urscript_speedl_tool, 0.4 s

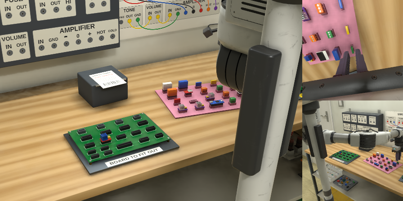R 265 573 1298, 0 100 0, -32 0 95, 16. Base. Camera 628, 1 47 88, 100 -2 0

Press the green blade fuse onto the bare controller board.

speedl(in_tool([0.000, 0.000, 0.050, 0.00, 0.00, 0.00]), a=5)
rq_move(219)
set_base([0.000, 0.000, 0.000])
